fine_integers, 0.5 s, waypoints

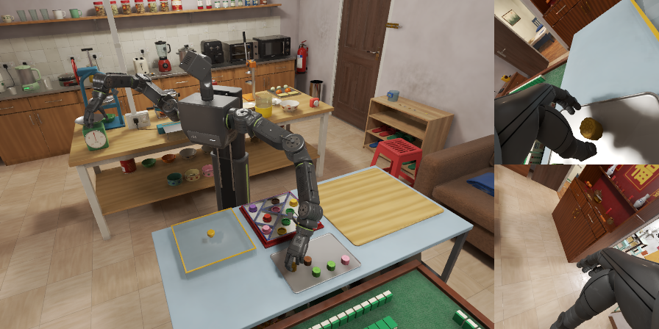R 359 -439 400, 0 0 -100, 100 0 0, 81, tips 13 -10 103, 18 89 104, 3 90 105, -11 90 102, -24 88 86. L 492 611 46, 0 0 -100, -99 14 0, 52, tips 13 -7 105, 20 -71 106, 6 -72 105, -8 -33 56, -18 -33 50. Base. Camera 1255 842 934, -76 -40 -50, -45 89 -4
35940,-43932,39982,-22177,-22224,21,8060,1253,-1036,10329,1775,8899,10427,330,8963,10528,-1055,8991,10218,-2367,8785,8576,49161,61147,4562,-20608,23695,-22,5218,1268,-679,10460,1964,-7106,10555,569,-7208,10504,-813,-3345,5570,-1783,-3302,5007,0,0,0

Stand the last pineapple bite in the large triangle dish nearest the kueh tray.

35926,-43930,39987,-22181,-22226,7,8060,1252,-1034,10329,1776,8898,10428,330,8961,10528,-1056,8989,10218,-2367,8784,8577,49161,61147,2962,-20601,23780,-37,3586,1279,-1482,10463,1961,-6235,10556,566,-6249,10508,-817,-3345,5574,-1766,-3304,5018,11,-8,1
